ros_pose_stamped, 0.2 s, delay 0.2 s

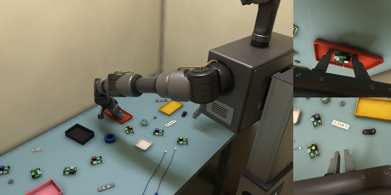R 333 -39 91, 40 30 -87, 60 -80 0, 13. L 671 237 19, 11 -49 -87, 97 22 0, 54. Base. Camera -436 889 954, 66 -52 -54, -61 -79 1
right_pose: {position: {x: 0.3328, y: -0.0394, z: 0.0914}, orientation: {x: -0.916, y: -0.304, z: -0.247, w: 0.081}}
right_gripper: {position: 0.0127}
left_pose: {position: {x: 0.6714, y: 0.2369, z: 0.0193}, orientation: {x: 0.602, y: 0.756, z: -0.161, w: 0.201}}
left_gripper: {position: 0.0539}
base: {forward: 0.0000, left: 0.0000, turn_left: 0.000}

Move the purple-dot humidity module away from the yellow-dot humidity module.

right_pose: {position: {x: 0.3329, y: -0.0393, z: 0.0914}, orientation: {x: -0.916, y: -0.305, z: -0.246, w: 0.081}}
left_pose: {position: {x: 0.6712, y: 0.2370, z: 0.0362}, orientation: {x: 0.602, y: 0.756, z: -0.161, w: 0.201}}
left_gripper: {position: 0.0538}
base: {forward: -0.0001, left: 0.0000, turn_left: 0.000}
